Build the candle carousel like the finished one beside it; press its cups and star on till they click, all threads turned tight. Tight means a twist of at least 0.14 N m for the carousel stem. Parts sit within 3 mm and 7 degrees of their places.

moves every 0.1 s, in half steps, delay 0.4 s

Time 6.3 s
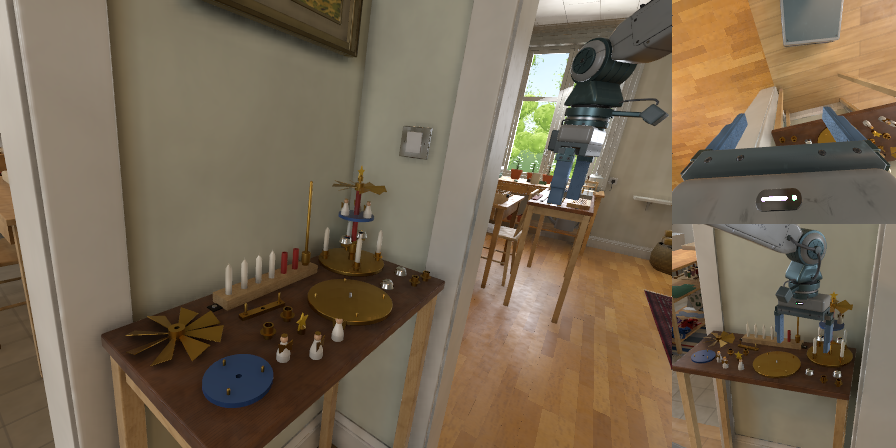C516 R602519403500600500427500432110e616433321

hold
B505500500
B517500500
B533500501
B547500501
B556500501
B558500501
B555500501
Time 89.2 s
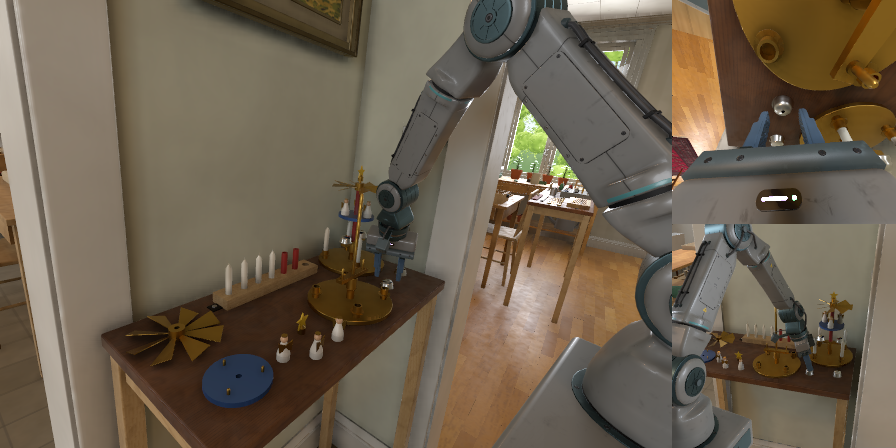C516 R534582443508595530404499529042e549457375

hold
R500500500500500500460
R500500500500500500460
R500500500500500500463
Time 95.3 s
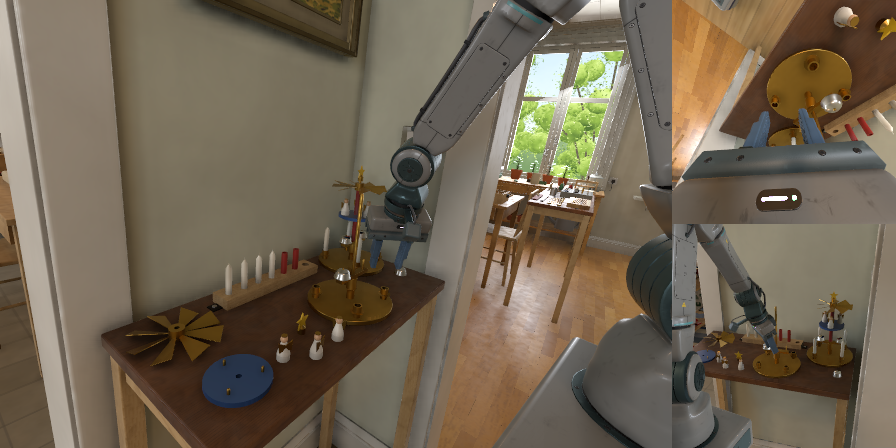C516 R528562411494593535401499486042e564438347

R539522621503478501500
R539522621504478502500
R534532610504478502500
R530542593506478501500
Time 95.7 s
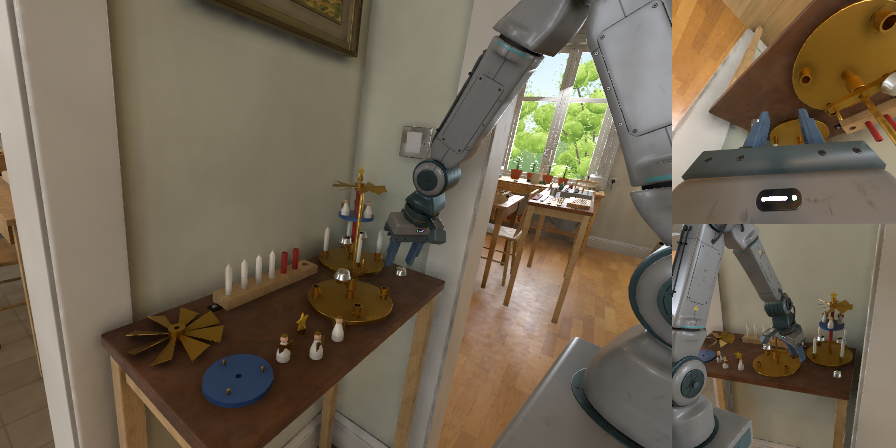C516 R537567430488593536404499471042e570443366

R520546561504482502500
R510540529504488502500
R503524508
hold
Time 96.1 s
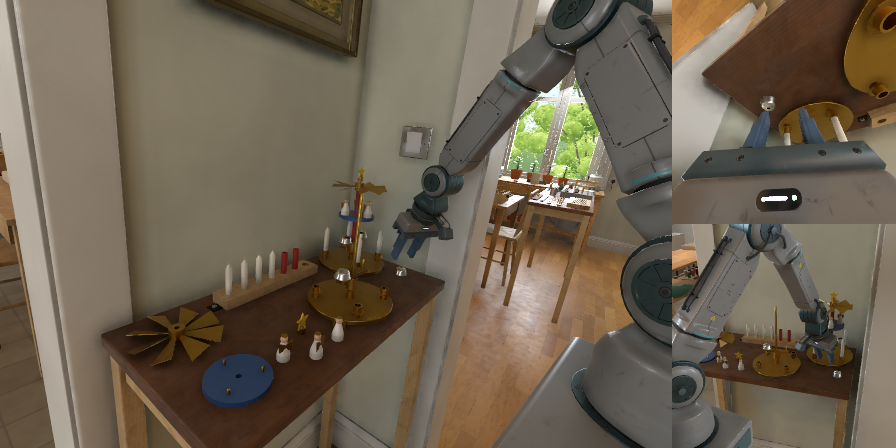C516 R545573457481591536411499454042e584452386

R500500500500500500500
hold
hold
hold
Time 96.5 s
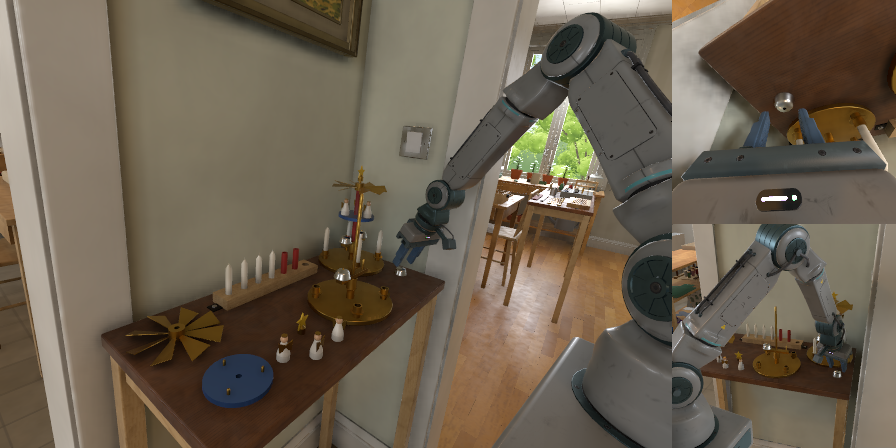C516 R548581466477590536416500446042e590460396

hold
hold
R499512498
R498522497
R499526498
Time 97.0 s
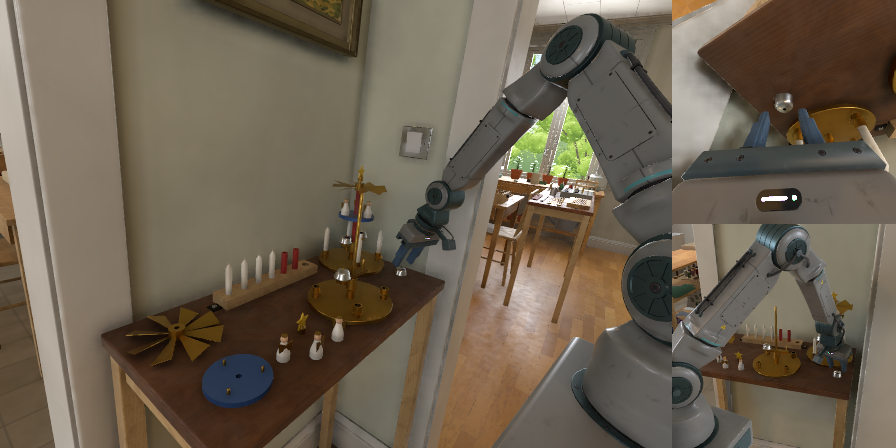C516 R547581466477590536416500446042e590460396

R500522500
R500512500
hold
hold
R500500500500500500460
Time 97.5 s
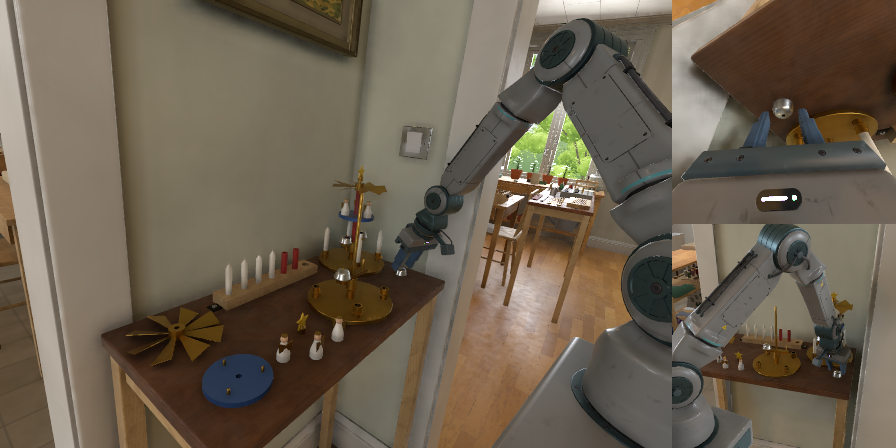C516 R547584465477590536416500446042e588462398

R500500500500500500460
R500500500500500500472
hold
hold
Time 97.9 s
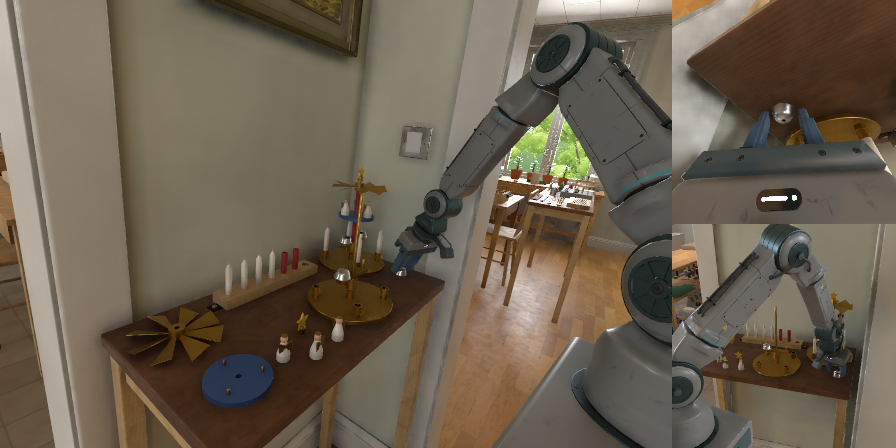C516 R547586465477590536416500446042e588462398

hold
R495474493500492500500
R486446483500482500500
R466426458500472500500e551464465
R445424433500464500500e545462460
R431428416500460500500e530460455
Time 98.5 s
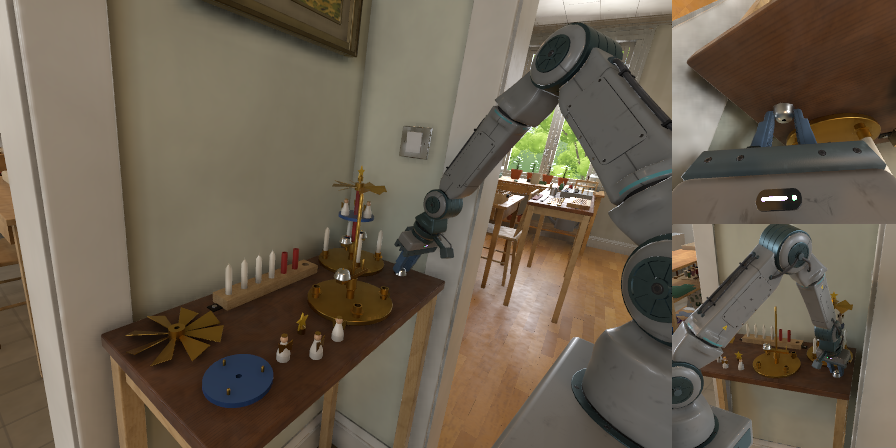C516 R547586465477591536416500446028e588462398

R425434408500460500500
R424440406498462501500
R425444408498462501500
R429456410498460501500
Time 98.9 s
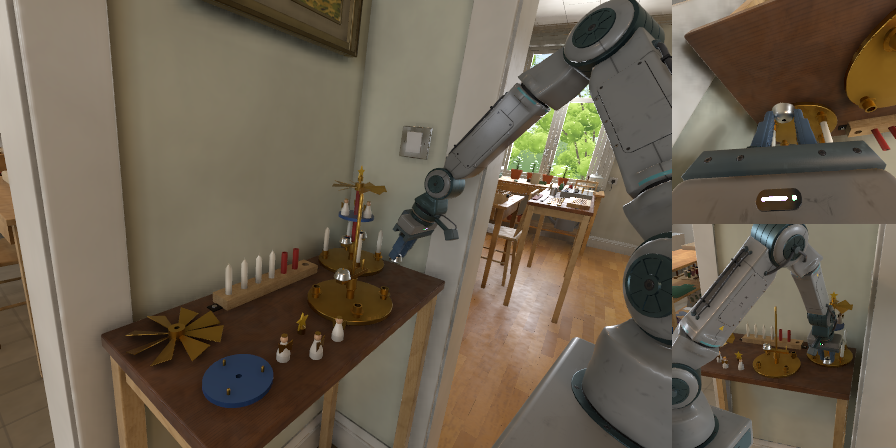C516 R541573458471590531427500432028e596456392

R436472417500460500500
R454498444500466500500
R475518471500476500500
R492520491498488501500
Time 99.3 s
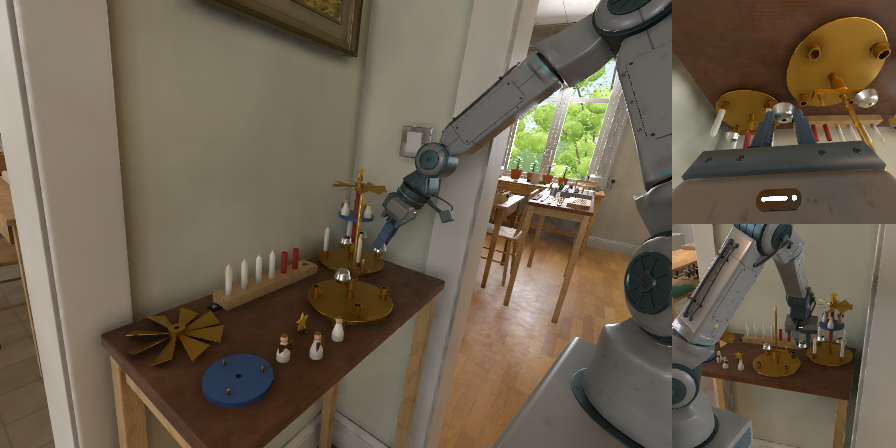C516 R524559437463590521451500413028e598449383

hold
hold
hold
hold
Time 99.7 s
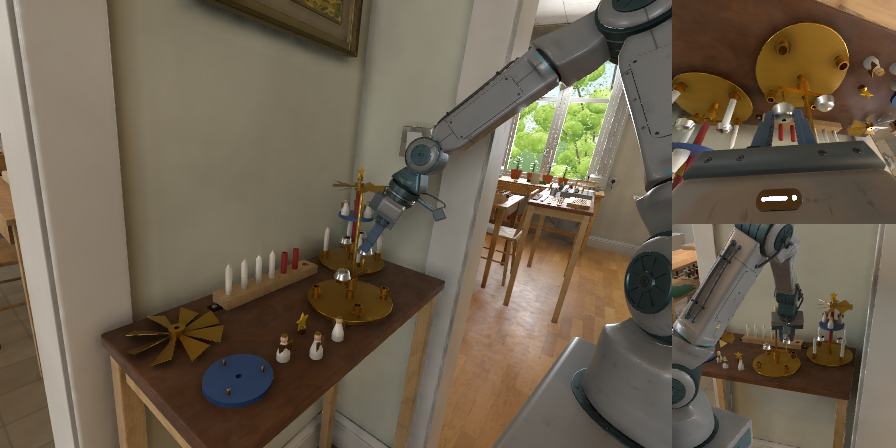C516 R516559426459590513470500405028e598449384

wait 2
R500510500
R500520500
R500524500
R502524499
R502526499
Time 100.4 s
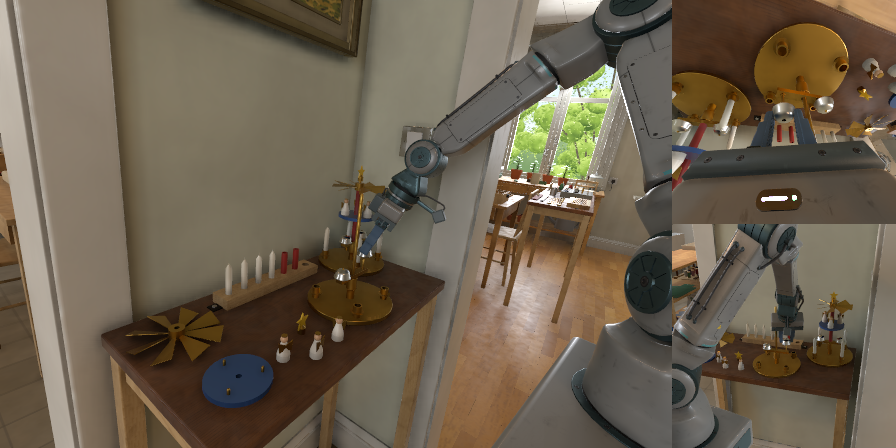C516 R516560426459590512471500404028e599450385

R502526499
R500518500
hold
hold
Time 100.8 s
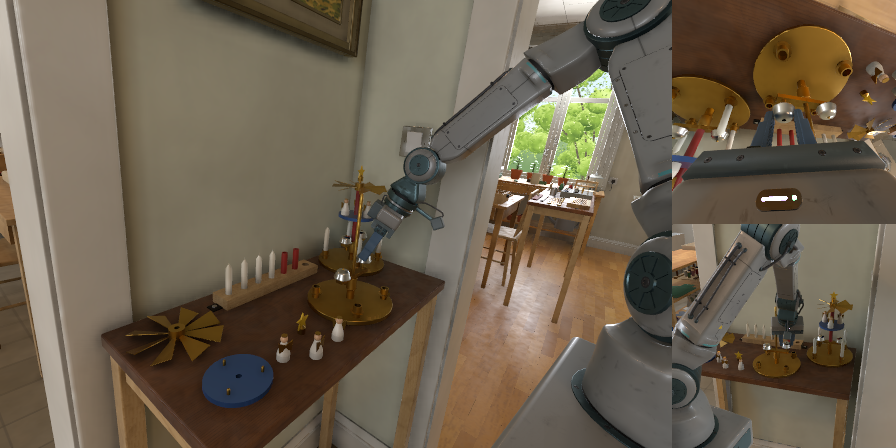C516 R516563426459590512471500404028e597451387

hold
hold
R500500500500500500510
R500500500500500500507
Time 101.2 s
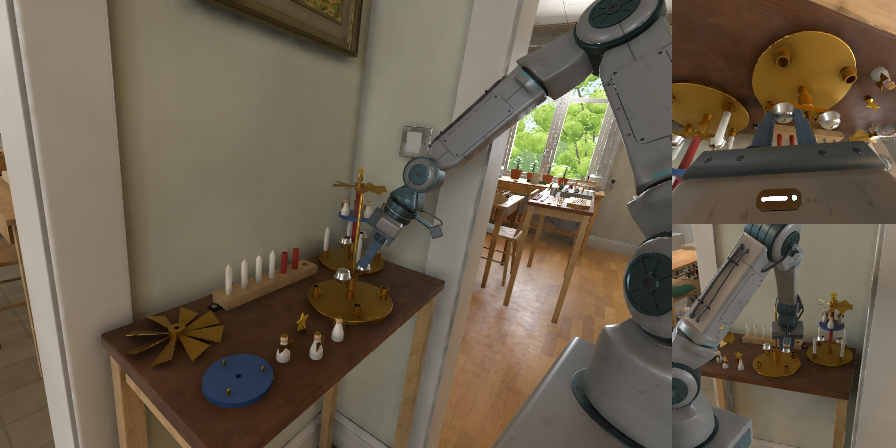C516 R516568426459590512471500404028e595453389

hold
hold
hold
hold
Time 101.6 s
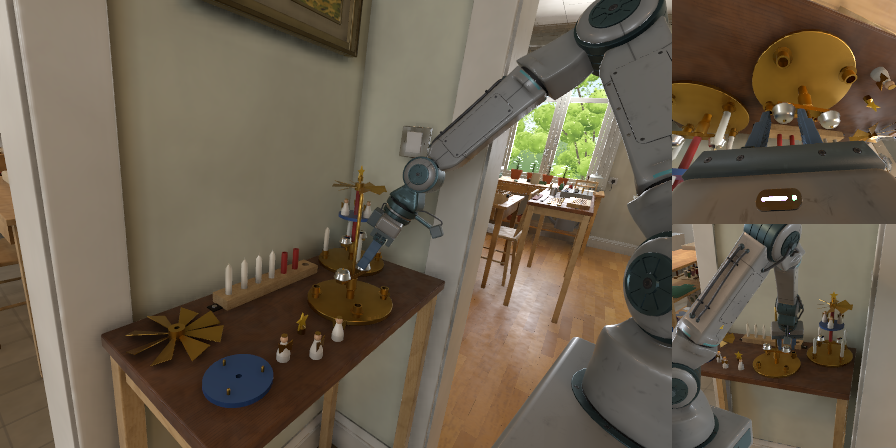C516 R516568426459590512471500404038e595453388

R498470501
R498442508501500502490
R502438542503500508500
R497462574503500512500
R461500585502500513500
R415526567503500512500e459560567
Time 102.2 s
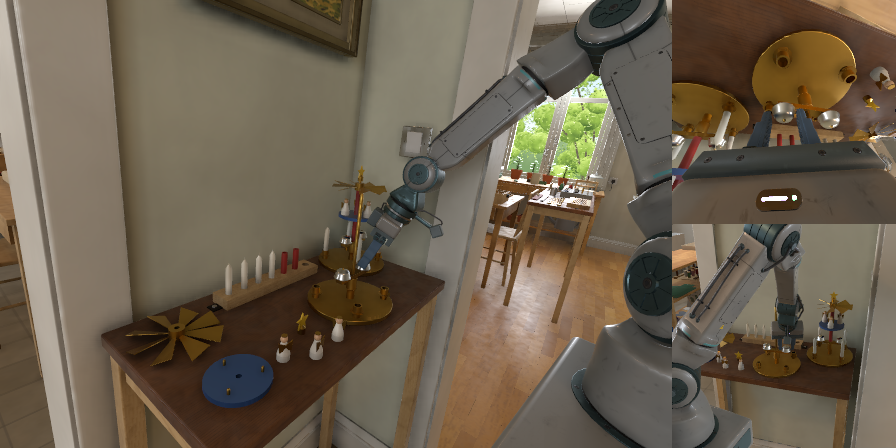C516 R516566426459590512471500404035e596452388

R377534540504500509500
R368530522504500509500
R370522511504500509500
R382520508503500508500
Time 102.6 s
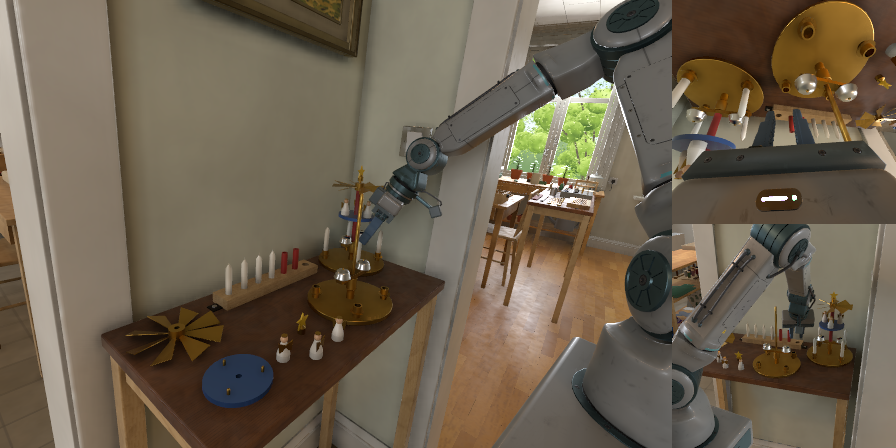C516 R516557436454588514470500404025e602456392

R410516506502500506500
R439510503503500505500
R470504501
hold
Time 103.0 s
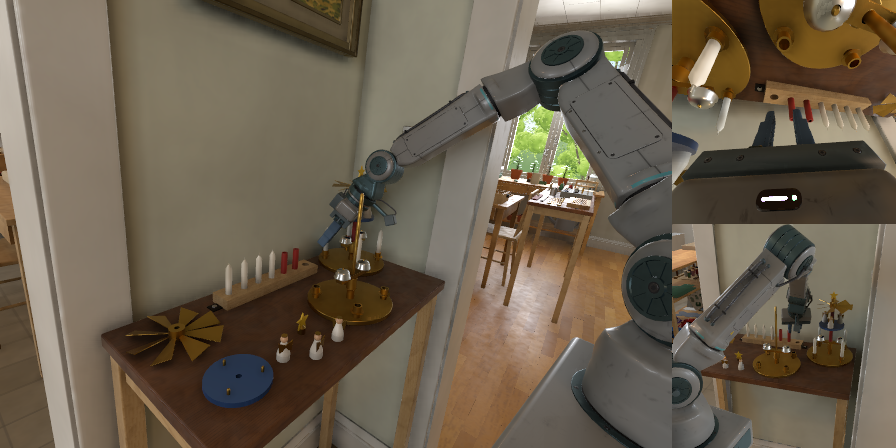C516 R489564445447584515471499404025e585466401

R500500500
hold
hold
hold
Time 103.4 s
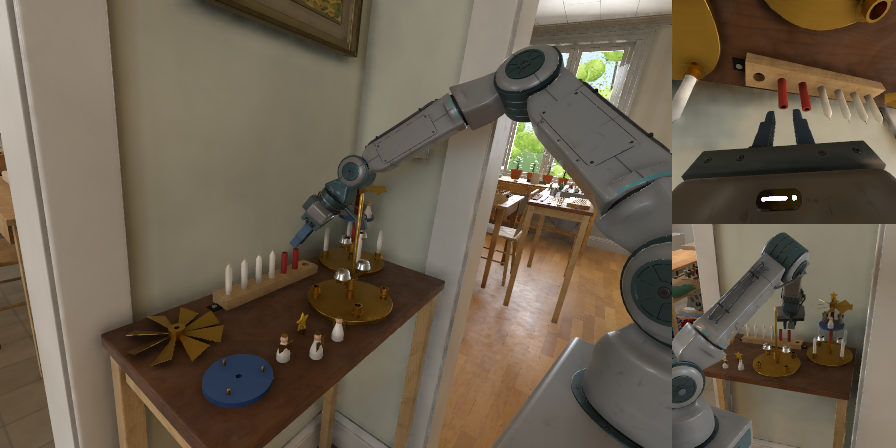C516 R475566445445582516471500404025e574471403

R500520500
R500540500
R500548500
R501540502
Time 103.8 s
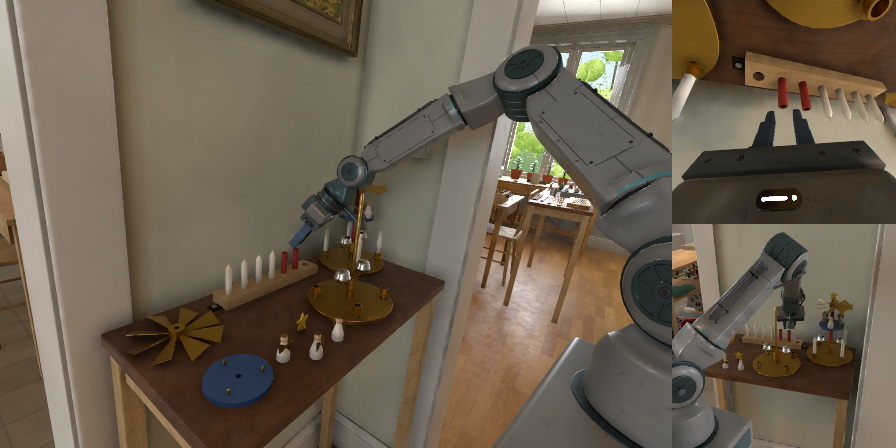C516 R475566446445582517471500404025e574471403

R502524499
hold
hold
hold
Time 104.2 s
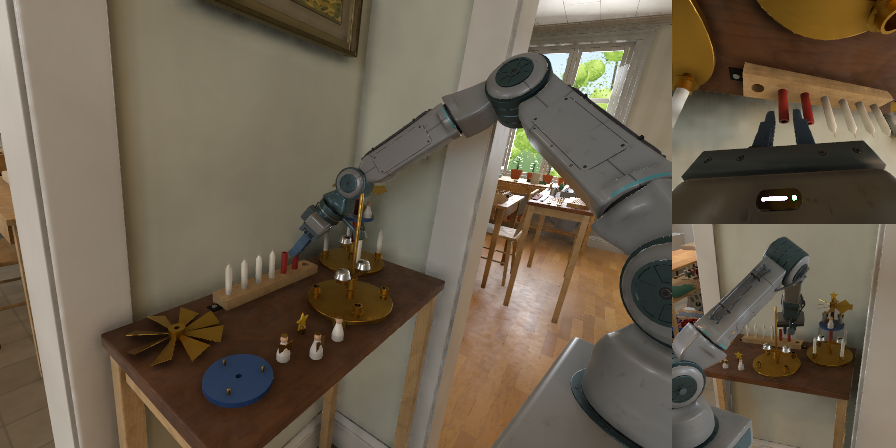C516 R475573446445582517471500404025e572474404

R500500500500502500475
hold
hold
hold
hold
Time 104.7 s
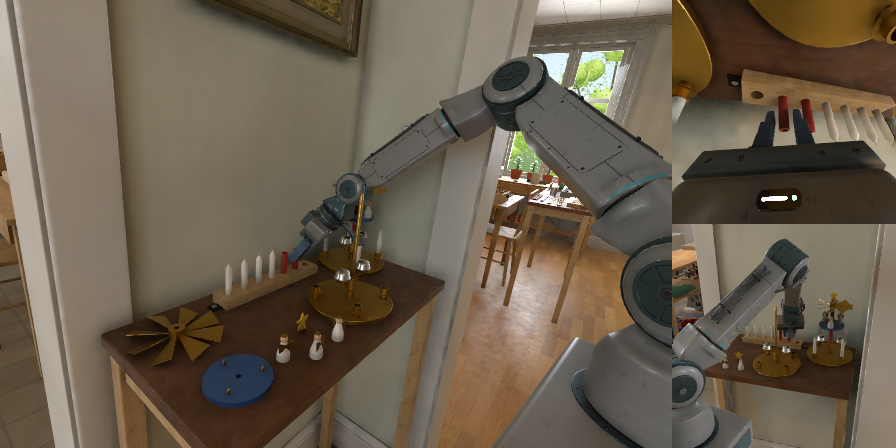C516 R475576445445582517471500404025e572475405

hold
R500472500
R500442500500498500500
R505406497500496500500
R512388492500494500500
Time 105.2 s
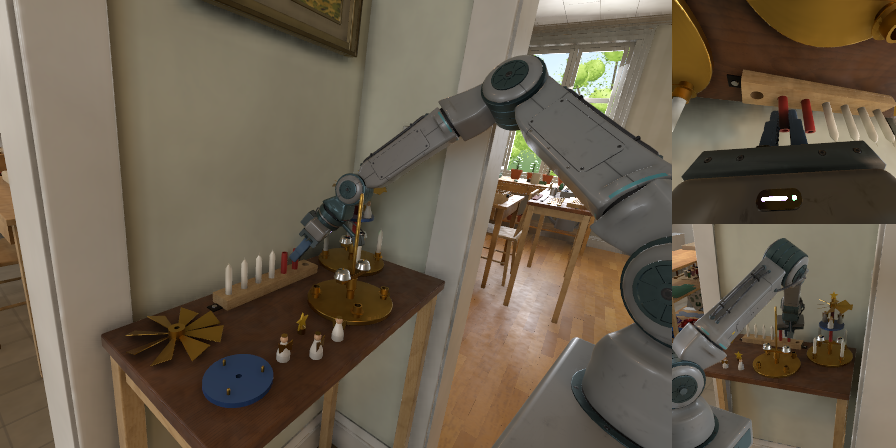C516 R475576445445582517470500405013e571475405

R525380480500492500500
R539386469498492501500
R553396457498492501500e577446460
R561402451499492498500e579448453
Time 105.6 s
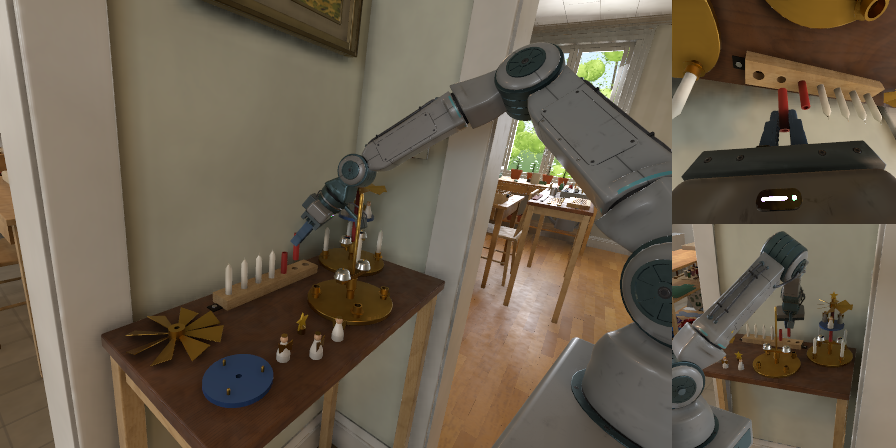C516 R476562445445582517472500404013e575470402

R568406447499492498500e581448445
R569408445500492500500
R569410445498492501500
R568410447498492501500
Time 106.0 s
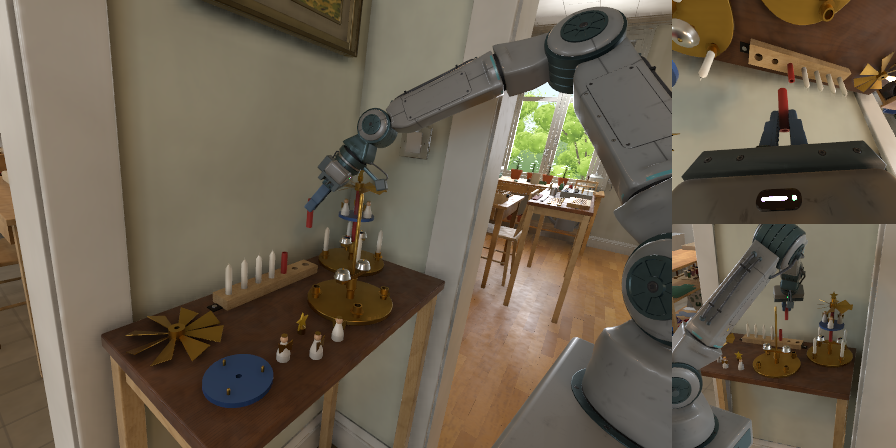C516 R484539438444581513477500403013e588459395

R566420448498492501500
R563438450499492498500
R546474464499492498500
R524506481
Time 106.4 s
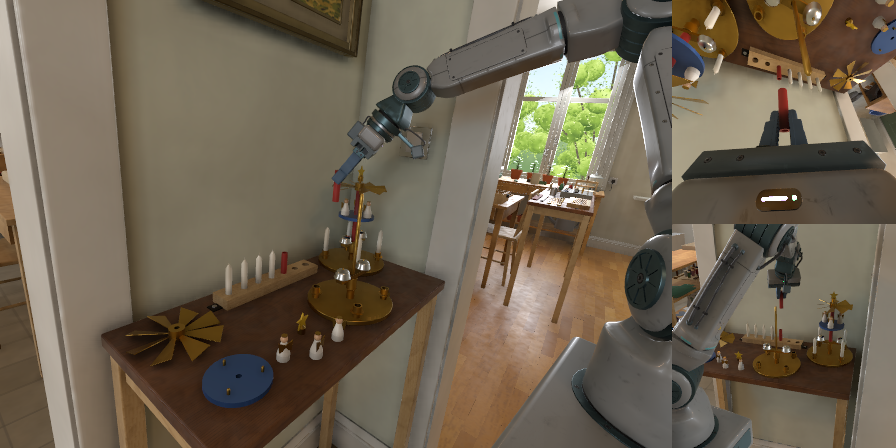C516 R498520427443581511482500402013e604448382

R508518494
R502508499
hold
hold
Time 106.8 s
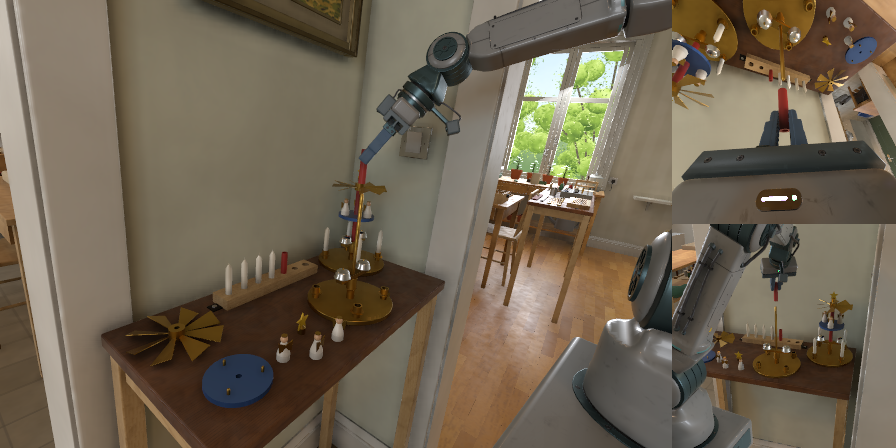C516 R509510419443582508486501401013e615443370

hold
hold
hold
R500510500
R500518500
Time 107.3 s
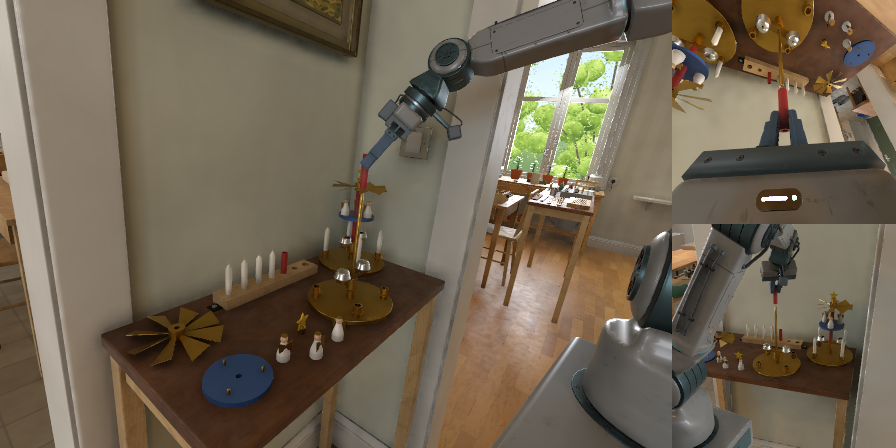C516 R510512418443582507487500401013e617444370

R500524500
R501528502
R501550502
R500574500
R498592501
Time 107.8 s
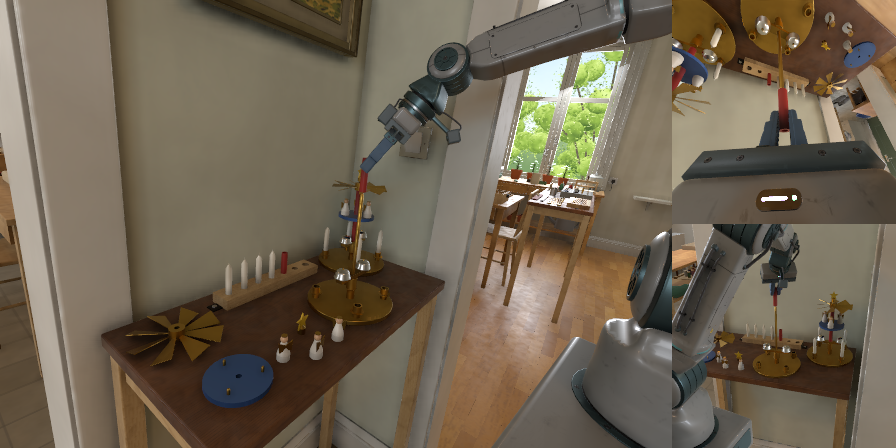C516 R510514418443582507487500401013e616444370

R500598500
R500600500
R500600500500500500500
R500596500
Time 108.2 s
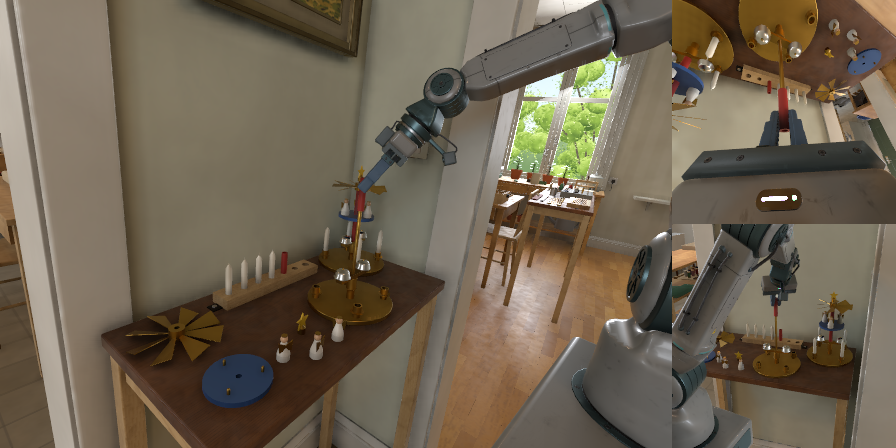C516 R510527418443582507487500401013e616446374

R500588500
R500566500
R500542500
R500520500
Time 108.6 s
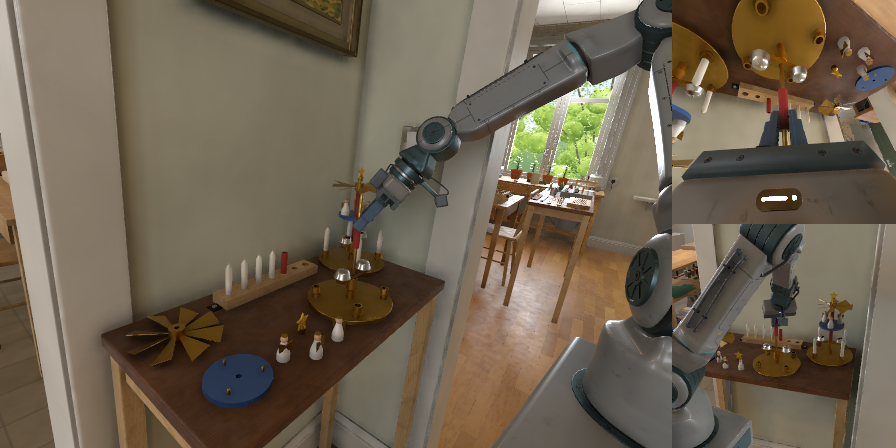C516 R509547419443582507487500401013e611450383

R500508500
hold
hold
R500500500500500500512
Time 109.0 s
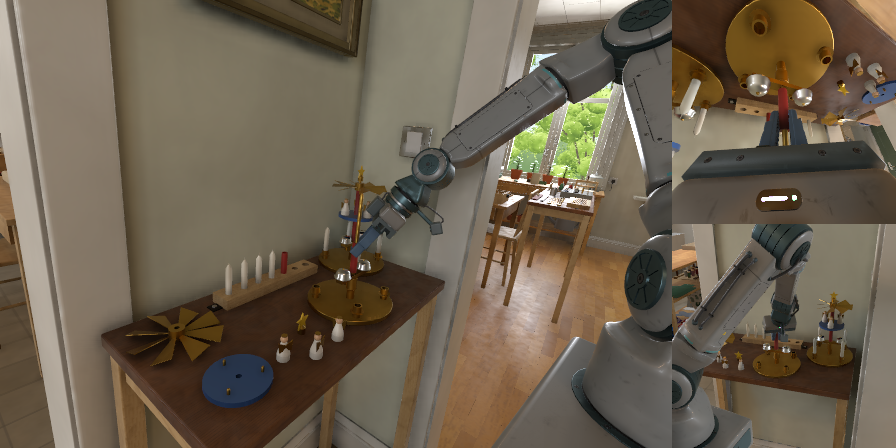C516 R510559419443582507487500401013e606454389

hold
hold
hold
hold
hold
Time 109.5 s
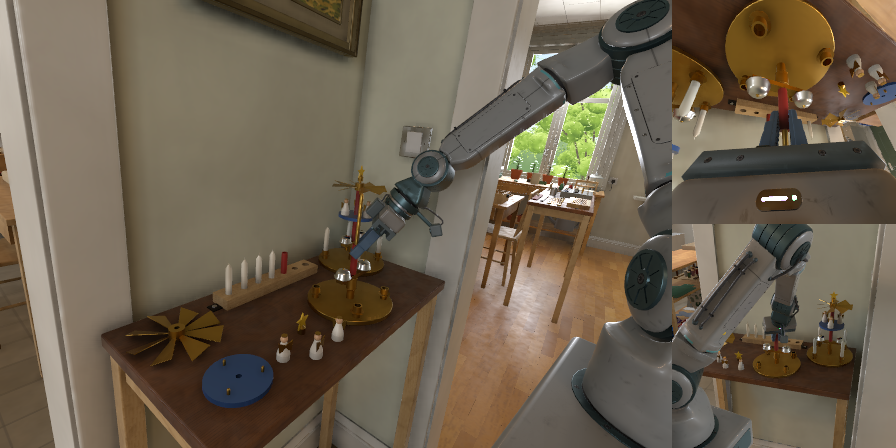C516 R510560419443582507487500401021e606455390

R516476499
R534448496
R550416492
R548400485499500498497
R517406462499504496497
R480426436499510491500
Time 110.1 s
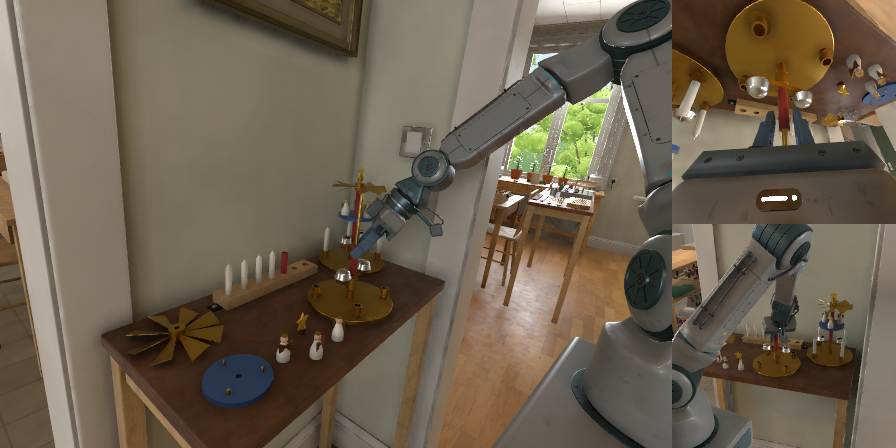C516 R510558418443582507487500401025e607454389

R440468422498514487500
R419502427497514485500e390460449
R412516456495514486500e397484491
R419514488495514489500e415506524
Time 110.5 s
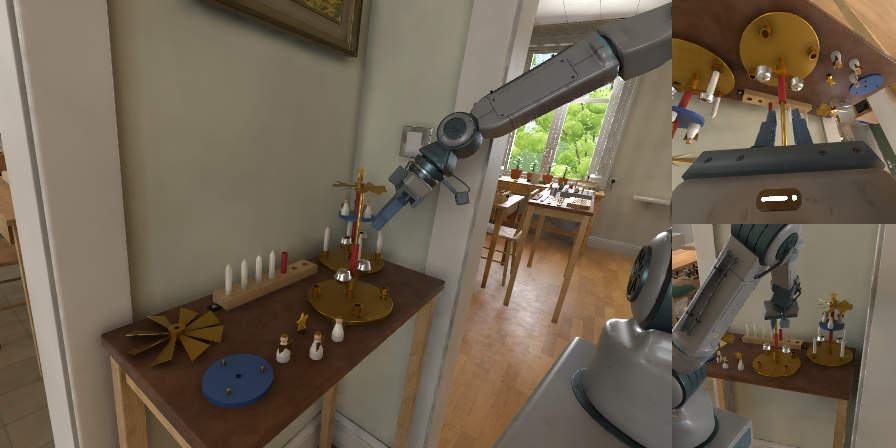C516 R519540415444582508486500401022e619447375

R423514511497512488500e428520547
R418514536497512488500e425534563
R410514564497514488500e415548575
R407514583495516486500
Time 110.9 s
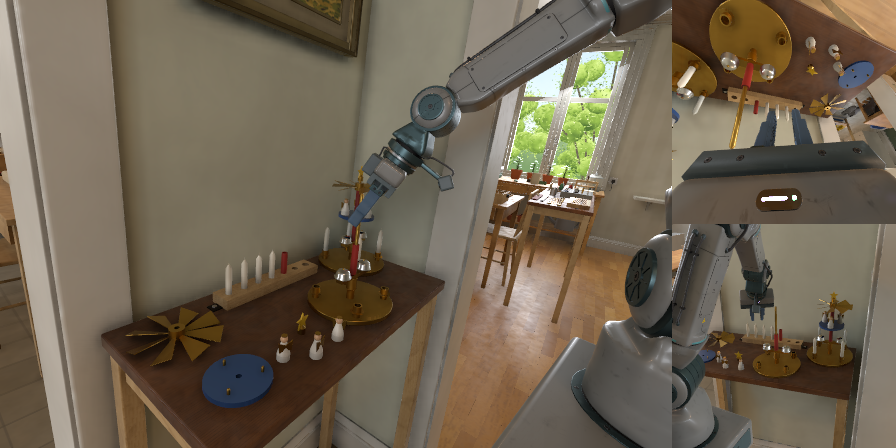C516 R504537401453588512476500403022e600439364

R407516588495516486500
R409526584494516487500
R415542577495514489500
R435568561497510492500
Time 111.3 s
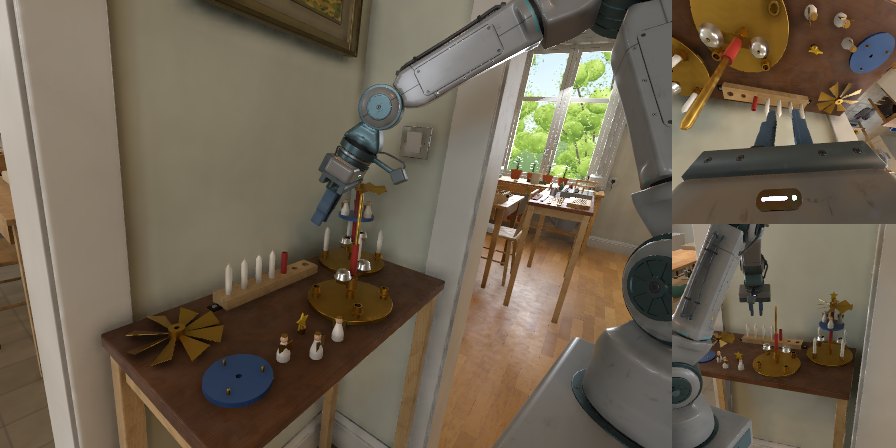C516 R487540408462592513467500405022e584445376

R458588538499506496500e444570538
R482580517
R495558506
R500528500
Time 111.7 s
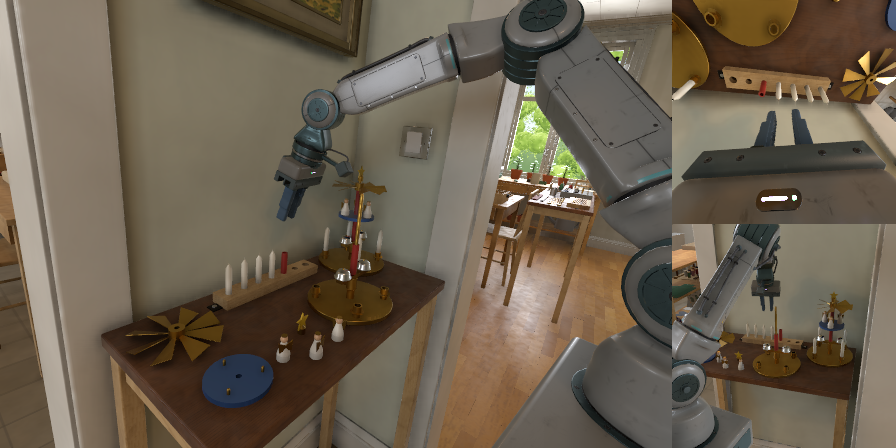C516 R469546425473595512457499410022e564461390

R502510499
hold
hold
R500500500
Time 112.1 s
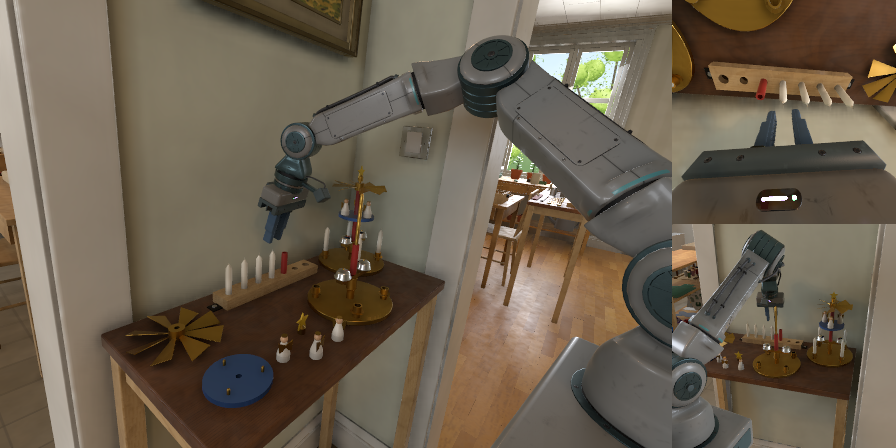C516 R463561430475596512455500411022e555471395

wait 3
R500516500
R500532500
R500544500
R500542500
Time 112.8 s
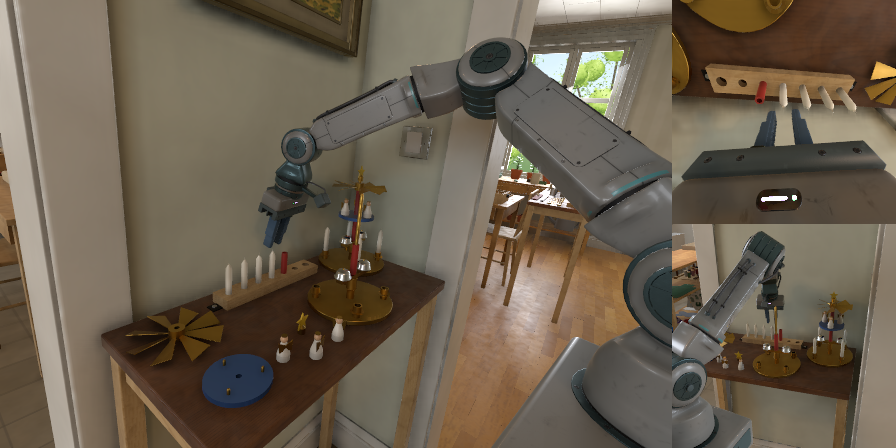C516 R464562430475596513455500411022e555472396

R499538498
R499530498
R500518500
hold
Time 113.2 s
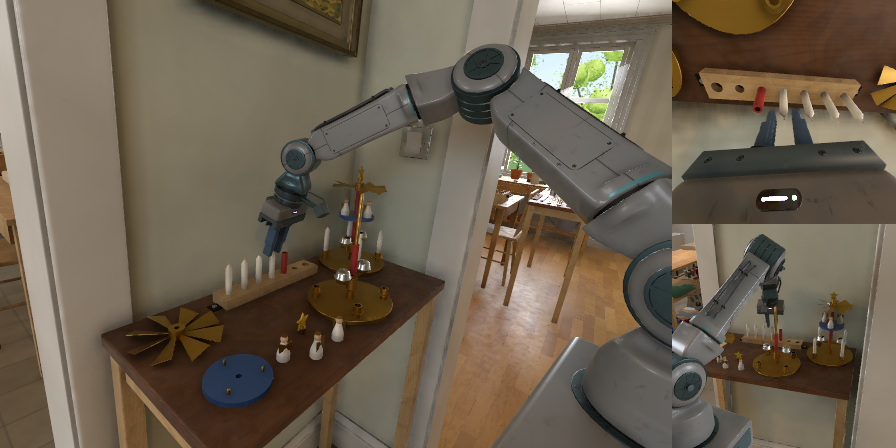C516 R464569430475596512455500411022e554474397

hold
R500500500500500500478
hold
hold
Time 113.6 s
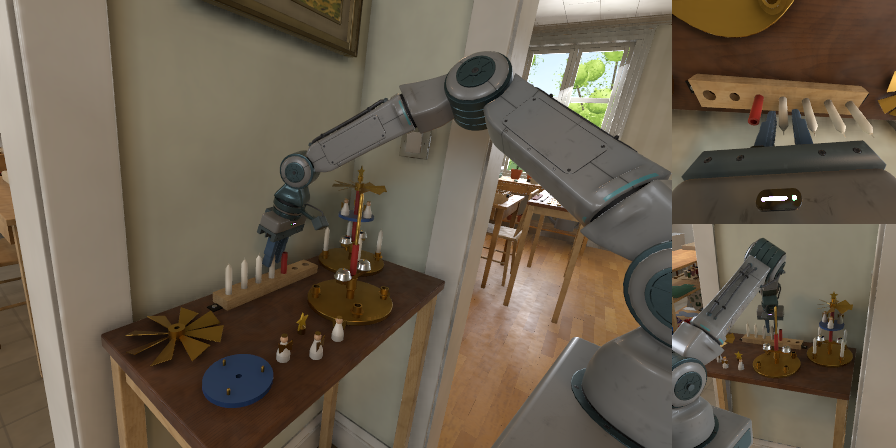C516 R463574430475596512455500411022e552476398

hold
hold
hold
R500470500500502500500
R503436498
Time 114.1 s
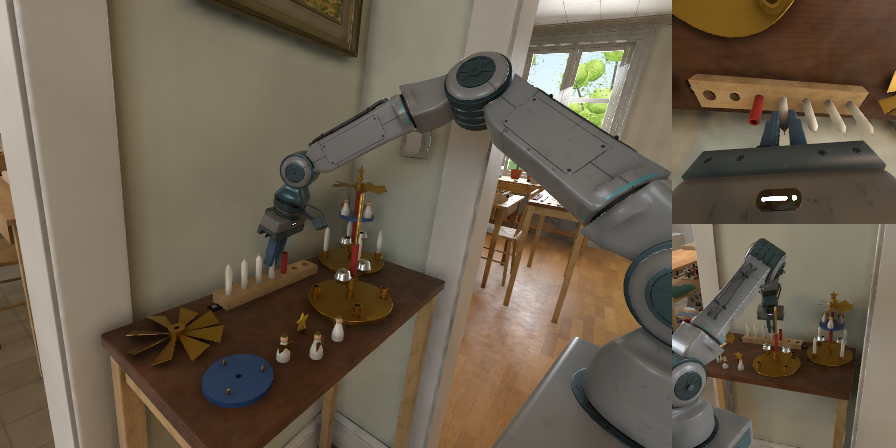C516 R463574430475596512455500411012e552476398

R514402488500506500500
R530396473499508498500e542434466
R554422444499510498500e554422456
R578464423500510500500e560418447
R592500408500510500500
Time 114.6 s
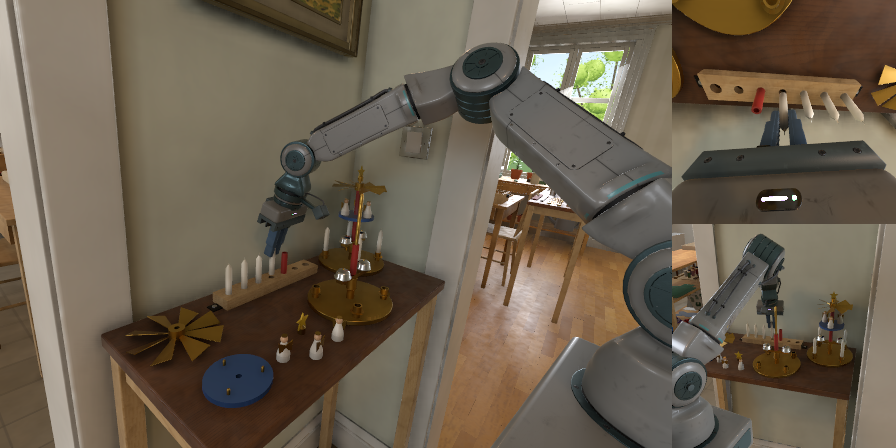C516 R464566430475596513454500411012e553473396

R596516406497508499500
R601526414497508499500
R607530430499508498500
R610534452500508500500
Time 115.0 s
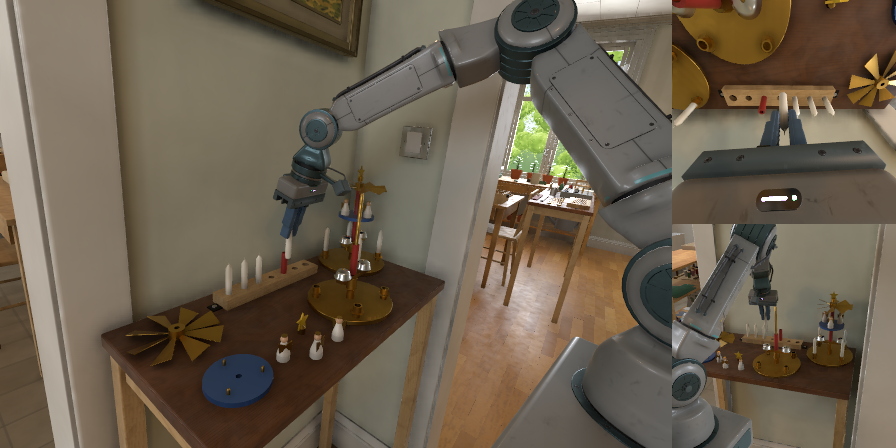C516 R476553418476596515448500415012e563458387

R606534474499508498500
R582530492499506498500
R553520500
R524510500500502500500
